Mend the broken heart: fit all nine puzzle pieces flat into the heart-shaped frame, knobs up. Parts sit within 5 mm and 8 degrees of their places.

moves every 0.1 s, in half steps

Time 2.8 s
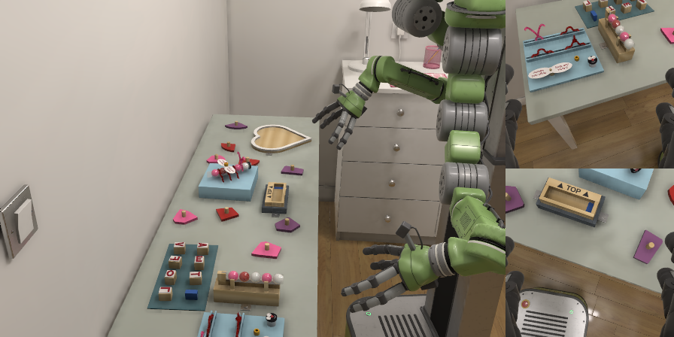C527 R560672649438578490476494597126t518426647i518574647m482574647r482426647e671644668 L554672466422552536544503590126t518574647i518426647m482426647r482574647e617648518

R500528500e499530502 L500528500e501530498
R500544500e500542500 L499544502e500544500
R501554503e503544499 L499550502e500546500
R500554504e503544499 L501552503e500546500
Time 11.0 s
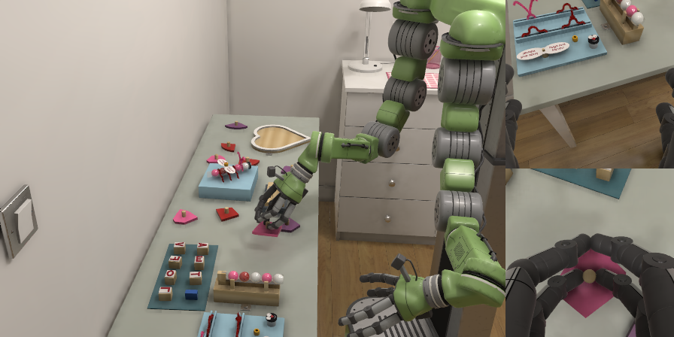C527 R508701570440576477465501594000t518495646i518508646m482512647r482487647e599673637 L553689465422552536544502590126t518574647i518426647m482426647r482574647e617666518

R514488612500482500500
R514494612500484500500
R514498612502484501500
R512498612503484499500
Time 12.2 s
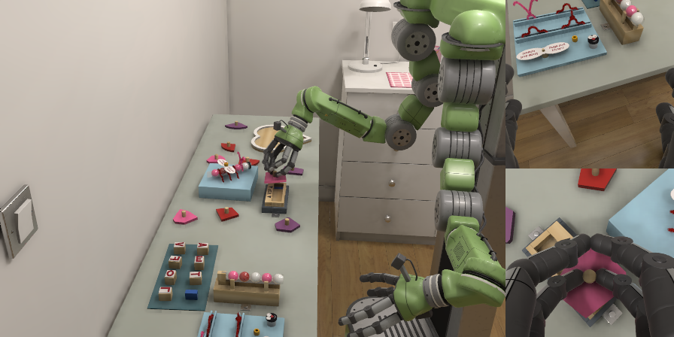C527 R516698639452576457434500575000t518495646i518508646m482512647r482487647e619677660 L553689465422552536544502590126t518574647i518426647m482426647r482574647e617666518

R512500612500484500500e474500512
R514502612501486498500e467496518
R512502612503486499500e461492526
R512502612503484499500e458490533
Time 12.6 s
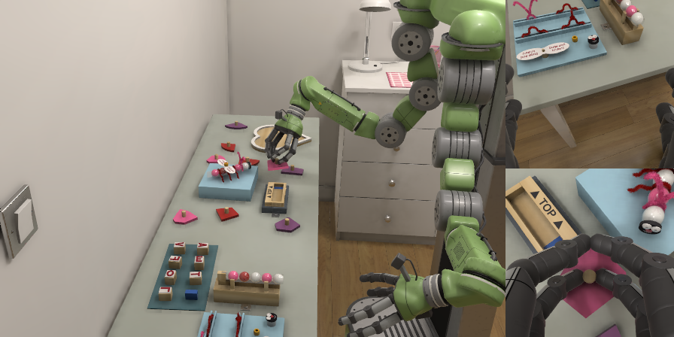C527 R519698662456576452426500568000t518495646i518508646m482512647r482487647e613676663 L553689465422552536544503590126t518574647i518426647m482426647r482574647e617665518

R514502612501484498500
R513502614501484498500
R511504613501484498500
R512502612501484498500
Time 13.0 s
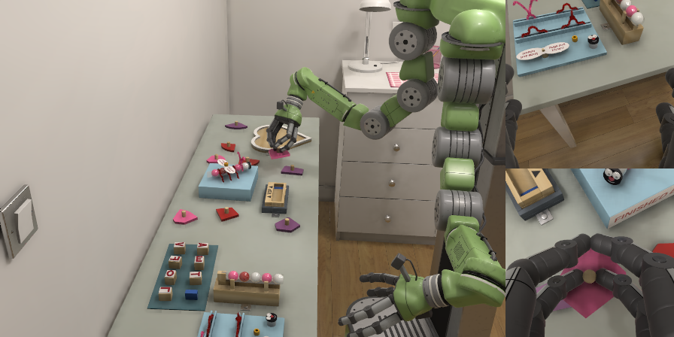C527 R522699685463576447419501558000t518495646i518508646m482512647r482487647e604672673 L553689466422552536544502590126t518574647i518426647m482426647r482574647e617665518

R513502610503486499500
R513502610503486499500
R513502610500484500500
R514502612500484500500
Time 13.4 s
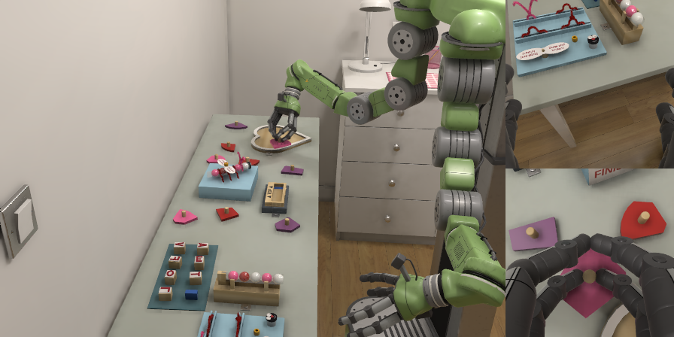C527 R524700708469576443412501548000t518495646i518508646m482512647r482487647e595665688 L553689466422552536544503590126t518574647i518426647m482426647r482574647e617665518

R514504608503484499500e463444580 Le500502500
R512508603503484499500e465440581
R511518585503488499500e470450568
R509528562503492499500e481468551
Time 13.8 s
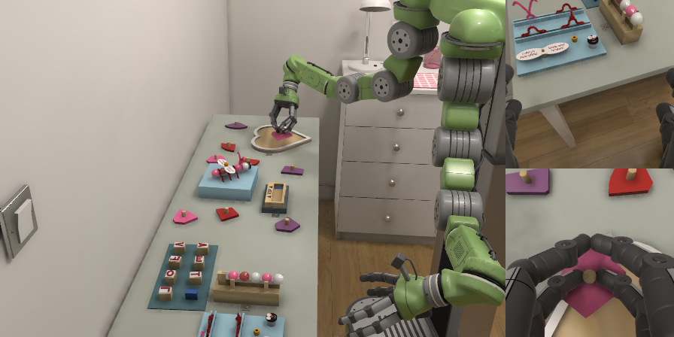C527 R527702729476576440408501538000t518495646i518508646m482512647r482487647e588653705 L553689466422552536544503590126t518574647i518426647m482426647r482574647e617666518

R506536534e489496528 Le500502500
R502538514
R501524503 L503498499
hold
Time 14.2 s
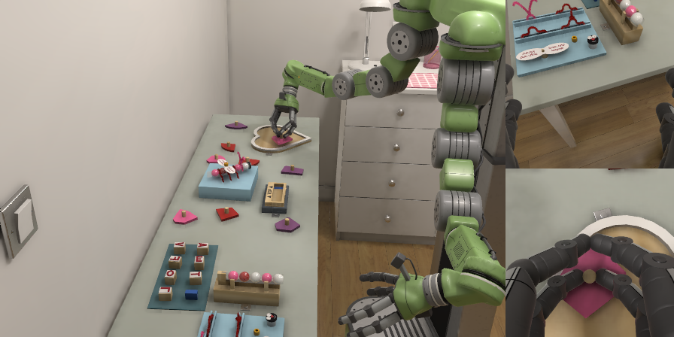C527 R528709734477576440407501536000t518495646i518508646m482512647r482487647e586653709 L553689466422552536544503590126t518574647i518426647m482426647r482574647e617666518

R501500498502500501500
hold
hold
hold
hold
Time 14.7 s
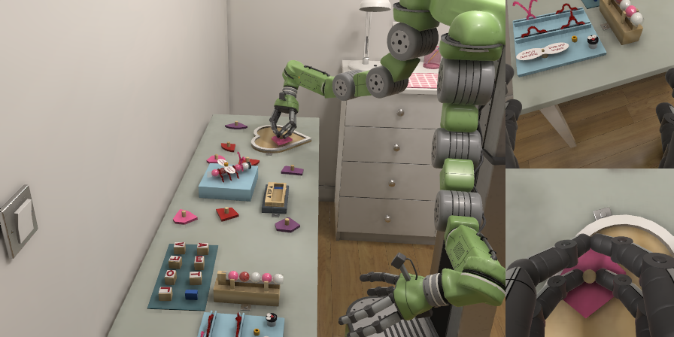C527 R528709734477577440407501536000t518495646i518508646m482512647r482487647e586653709 L554689466422552536544503590126t518574647i518426647m482426647r482574647e617666518

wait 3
R501502498
R503506499
R503510499500498500500
R502510501
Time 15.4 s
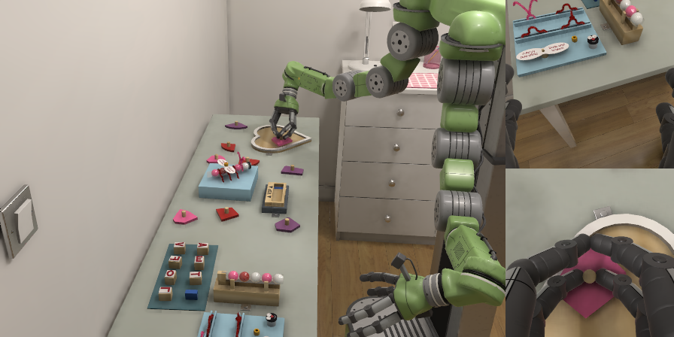C527 R528710733477577440407501536000t518495646i518508646m482512647r482487647e586654709 L554689466422552536544503590126t518574647i518426647m482426647r482574647e617666518

R502510501
R502506501
R501506498
R501506498
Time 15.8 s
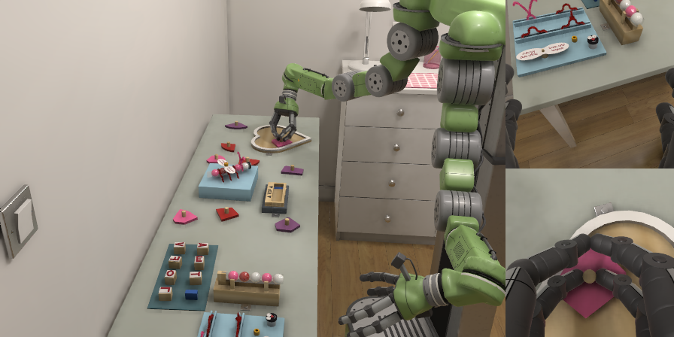C527 R528712733478577440407501536000t518495646i518508646m482512647r482487647e586654709 L554689466422552536544503590126t518574647i518426647m482426647r482574647e617666518

R503504499
R503502499
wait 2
Rt500501499i500498499m500495498r500506498
Rt500495500i500503500m500500499r500501499
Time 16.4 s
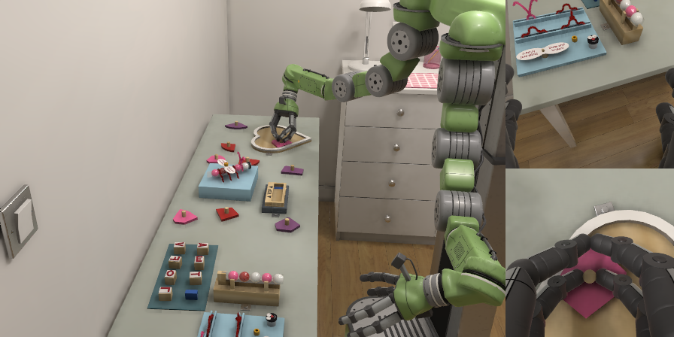C527 R528713733478577440407501536000t518495646i518508646m482512647r482487647e586654709 L554689466422552536544503590126t518574647i518426647m482426647r482574647e617666518

Rt500488500i500509500m500505499r500495499
Rt500487501i500511501m500507500r500493500
Rt500491500m500507500r500493500
Rt500496500m500507501
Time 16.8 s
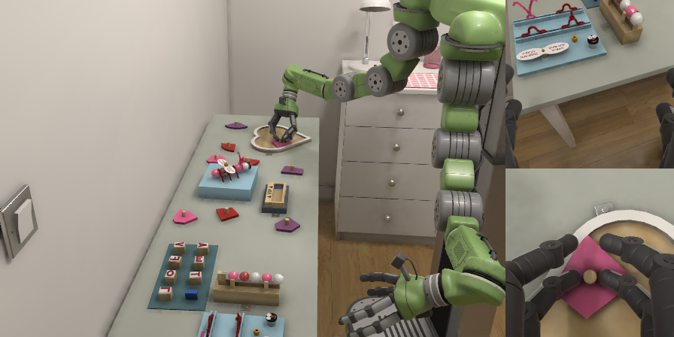C527 R528713733478577440407501536020t518482647i518517646m482517646r482482646e586654709 L554689466422552536544503590126t518574647i518426647m482426647r482574647e617666518

Rr500496500
Rm500504501
R502490501r500499500
R502472501m500503501r500501500
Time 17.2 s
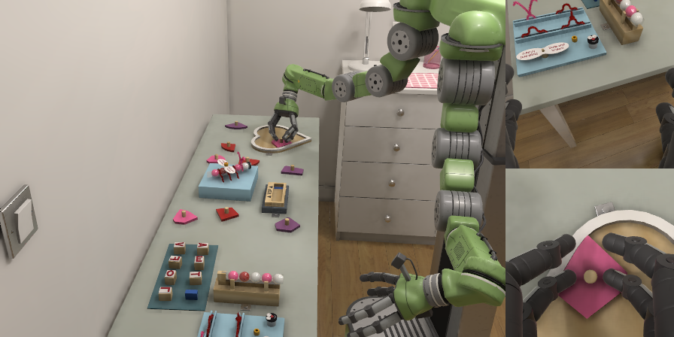C527 R528712733478577440407501536022t518481647i518519647m482521647r482479646e586654709 L554689466422552536544503590126t518574647i518426647m482426647r482574647e617666518

R494450493t500494500i500506500m500506500r500496500
R484434477t500493500i500507500m500505500r500495500
R468436459499494502500m500503500
R451454440499486502500t500498500
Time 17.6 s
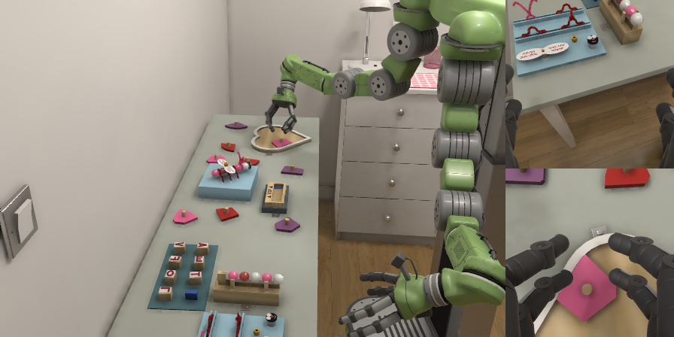C527 R524701729478577440406500535034t518474647i518525647m482526647r482475646e585650706 L554689466422552536544503590126t518574647i518426647m482426647r482574647e617666518

R439476427498482499500
R434492423498482499500
R436498424499484502500
R436500424499484502500
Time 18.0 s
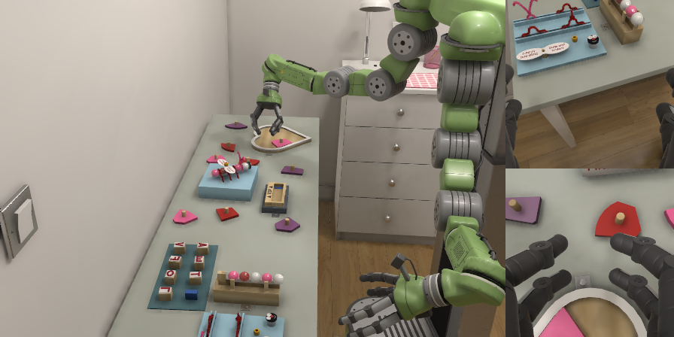C527 R511698713486577437403500522036t518474647i518526647m482526647r482474646e577648700 L553689466422552536544503590126t518574647i518426647m482426647r482574647e617666518

R440502426499484502500
R443506429500488500500
R453512440500492500500
R465514457
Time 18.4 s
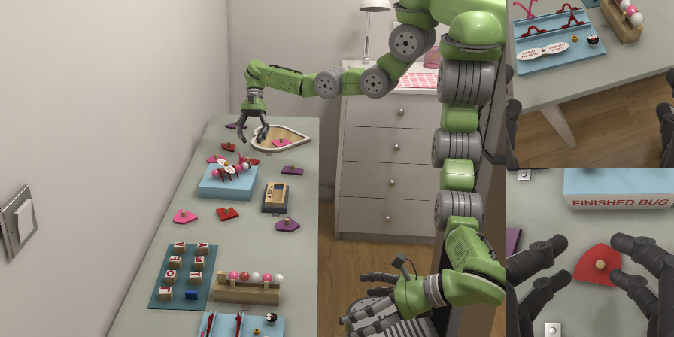C527 R499699698492577436401501513036t518474647i518526647m482526647r482474646e567646696 L554689466422552536544503590126t518574647i518426647m482426647r482574647e618666518

R479512475
hold
hold
hold
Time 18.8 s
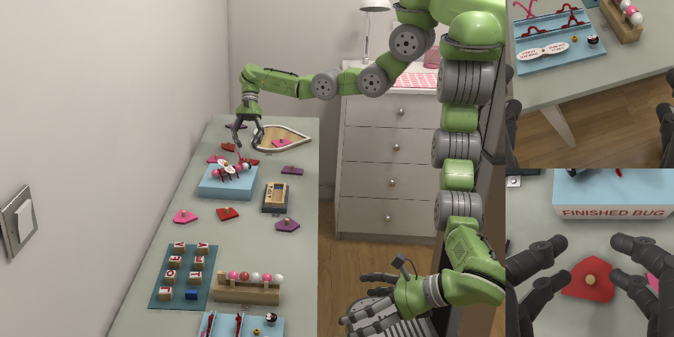C527 R496701695492577436401501513036t518474647i518526647m482526647r482474646e566647694 L554689466422552536544503590126t518574647i518426647m482426647r482574647e618666518

hold
R502518501t500503500i500497500m500496500r500502500
R502536501t500502500i500497499m500497499
R504544502501500503500t500505499i500491498m500491498r500508499
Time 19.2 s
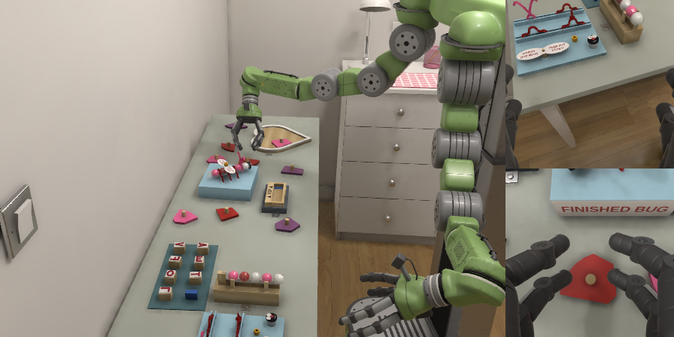C527 R496705695492576436401501513032t518476647i518524647m482524647r482475646e565648695 L554689466422552536544503590126t518574647i518426647m482426647r482574647e618666518

R504546502t500503500i500497500m500498500r500503500
R504542502t500503499i500496499m500496499r500504499
R502534501t500500501i500502501m500502501r500499501
R503520499
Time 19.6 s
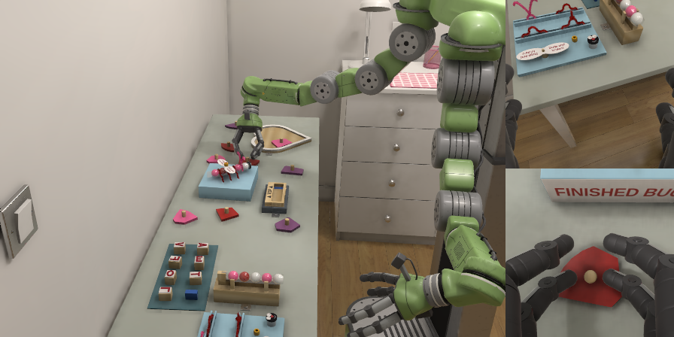C527 R496714695491577436401499513024t518479646i518520646m482520646r482479646e565650695 L554689466422552536544503590126t518574647i518426647m482426647r482574647e618666518

hold
R502500501
Rt500504500i500498500m500497500r500503500
Rt500506500i500495500m500495500r500505500
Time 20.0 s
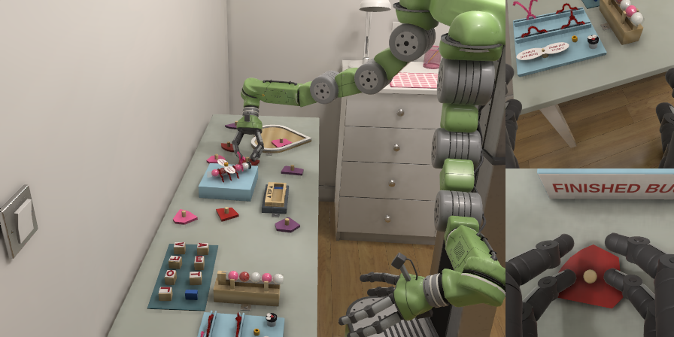C527 R496715695491577437401499513024t518480647i518521647m482520647r482479647e565650695 L554689466422552536544503590126t518574647i518426647m482426647r482574647e618666518

Rt500506500m500495500r500506500
Rt500506500i500495500m500495500r500506500
Rt500506500i500495500m500495500r500506500
Rt500506500i500495500m500495500r500506500
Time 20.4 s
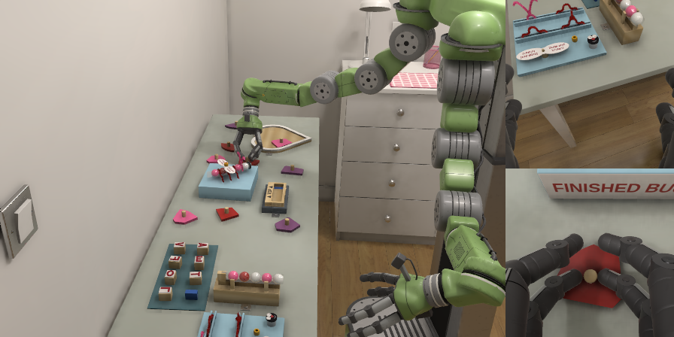C527 R496715695491577437401499513010t518488647i518515647m482514647r482485647e565650695 L554689466422552536544503590126t518574647i518426647m482426647r482574647e618666518

Rt500506500i500495500m500495500r500506500
Rt500506500i500495500m500499500r500506500
Rt500505499i500495500r500501499
Ri500495500
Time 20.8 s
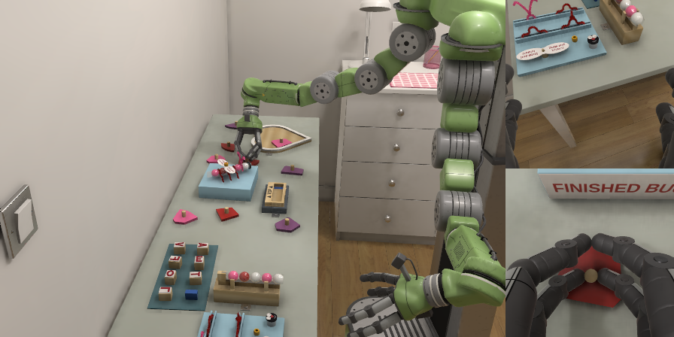C527 R496715695491577437401499513000t518495647i518509647m482514647r482488647e565650695 L554689466422552536544503590126t518574647i518426647m482426647r482574647e618666518

Ri500495500
Rt500503499i500496498m500494498r500506498
Rt500504498i500495497m500493497r500508497
Rr500508498
Ri500496498
R503496499m500494498
R503478499
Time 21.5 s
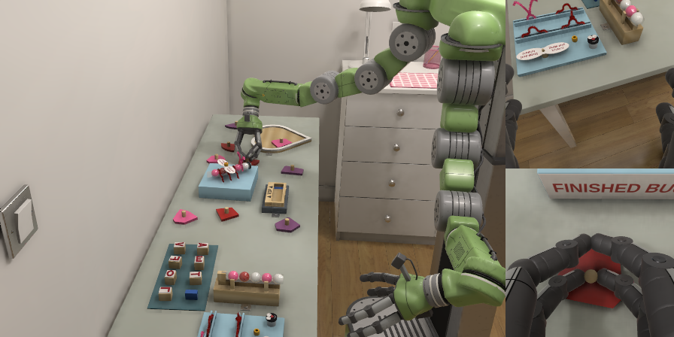C527 R496715695491577437401499513000t518496646i518508646m482513647r482488647e565650695 L554689466422552536544503590126t518574647i518426647m482426647r482574647e618666518

R503458504
R507440519500504500500
R512440532500510500500
R512458530498522499500
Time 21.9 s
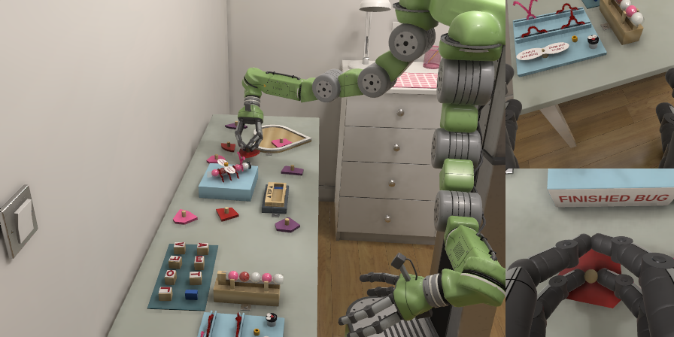C527 R497704699489577437401499517000t518496646i518508646m482513647r482488647e568649695 L554689466422552536544503590126t518574647i518426647m482426647r482574647e618666518

R509480519498532499500
R507492514498538499500i500496498
R505494513500538500500
R506494516500538500500e539536483 Le500498500
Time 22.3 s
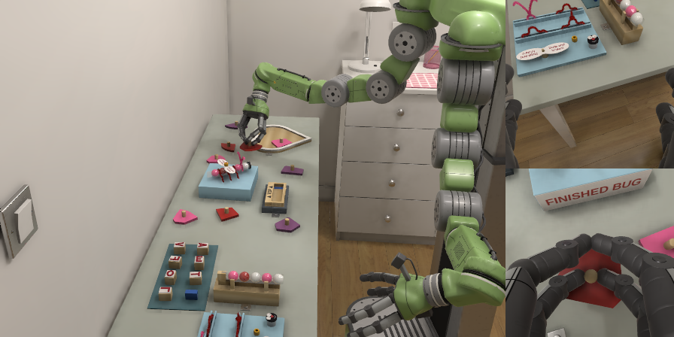C527 R497701702474577442409500541000t518496646i518508646m482513647r482488647e576654693 L554689466422552536544503590126t518574647i518426647m482426647r482574647e618666518

R507496519500538500500t500502499
R507496519500538500500
R507496519500538500500
R507496519500540500500
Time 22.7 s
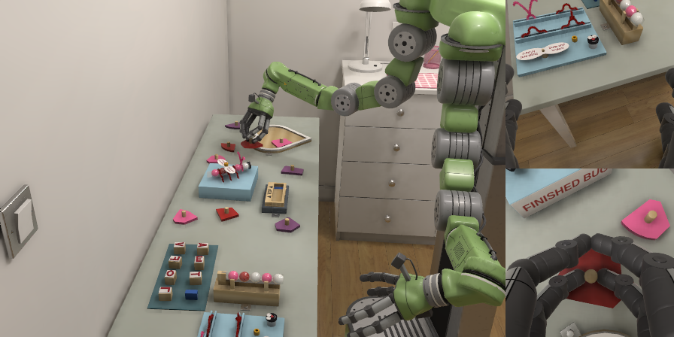C527 R498701707459577451423500564000t518495646i518508646m482513647r482488647e584660689 L554689466422552536544503590126t518574647i518426647m482426647r482574647e618666518

R509498519499540502500
R508498521499538502500
R507498523500538500500
R509498524500538500500
